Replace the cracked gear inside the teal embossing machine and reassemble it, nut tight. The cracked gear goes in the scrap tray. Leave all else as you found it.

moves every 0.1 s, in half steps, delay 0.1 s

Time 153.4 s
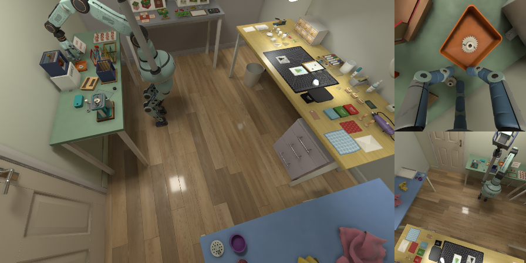C559 R238716578500600500408500461027t500479646i519511647m482510646e316618572

R463516560501522502500
R475526538501514502500
R488524518
R497520505
R500512500
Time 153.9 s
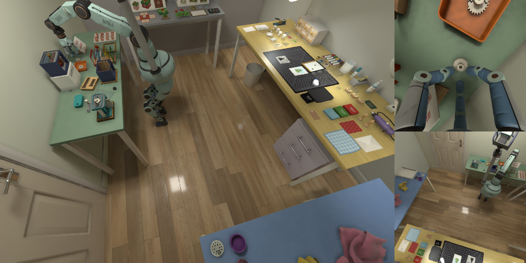C559 R231720589500600500403500475027t500479646i519511647m482510646e312627577

hold
R500500500500502500500
R500500500
hold
hold
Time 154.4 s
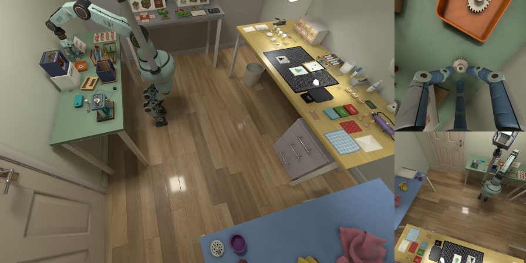C559 R231722589500600500403500476027t500479646i519511647m482510646e312627577

hold
R499510498t500501500i497498499m502499499
R499522498t500505498i493496497m507496497
R499532498t500501500i498499499m502499499
R500534500t500503499i496497498m504497498
R500528500t500499501i501500501m499501501
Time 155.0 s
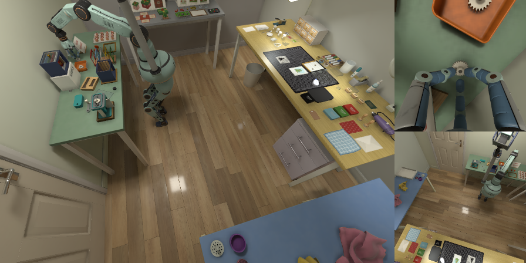C559 R231727589500600500403500476019t500481645i515509645m486508645e310630577

R500516500t500502499i497498499m503498499
Rt500498501i503502502m496502502
R500502500
hold
Ri504502502
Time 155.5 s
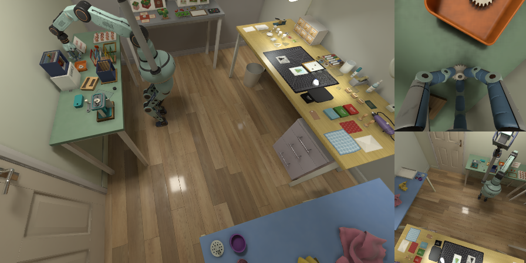C559 R231730589500600500403500476021t500480646i515509645m484509646e310631577

Rt500504500i498499501m502499501
hold
Rt500504501i497498501m503498501
Rt500499500i499500500m502499500
Rt500503498i496498498m504498498
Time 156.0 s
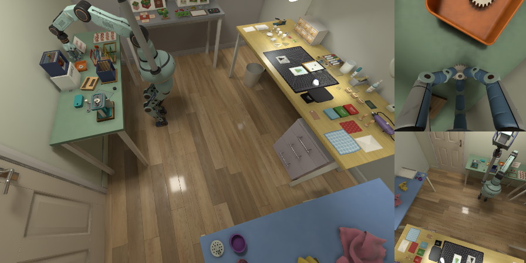C559 R231729589500600500403500476017t500483647i513508647m486508647e310631577

Rt500505497i494496496m506497496
hold
Rt500506498
Ri494497498m505497498
R498498501i493496497m507496497
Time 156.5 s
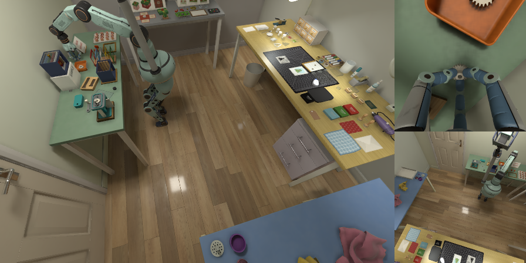C559 R231730589500600500403500476013t500485645i512507645m487507645e310631577

R498492501t500505498i491495496m508496496
R500486500m509496496
R502480499t500504498i493497497m507497497
R500480500
R500484500
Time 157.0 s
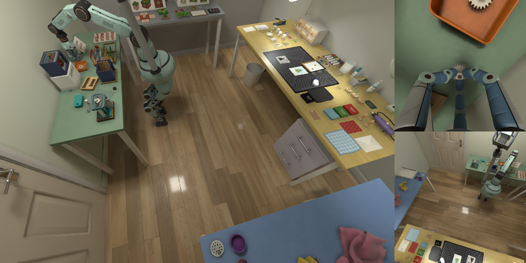C559 R231726589500600500403500476013t500485646i512507646m487507646e311629577

hold
hold
hold
R500488500
R501474498
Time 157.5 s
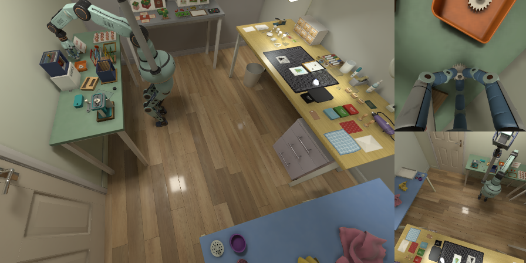C559 R231724589500600500403500476013t500485646i512507646m487507646e311628577

R509456489500496500500
R521440480500494500500
R539428462500492500500
R553424446500490500500
R562428433499486498500i492497496m508497496
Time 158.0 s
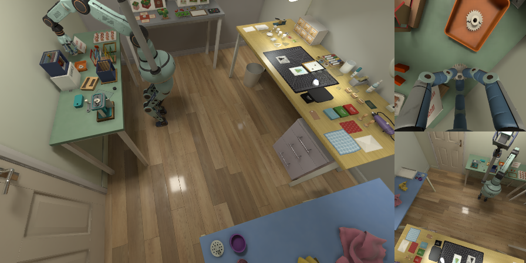C559 R239707581499600500405499470013t500485646i512507646m487507646e320613572

R567434427499482498500t500505498i491496495m510497495
R570442423499480498500t500506497i490496494m511496494
R571448420499478498500t500507497i490495494
R572452416499476498500
R572456416499476498500
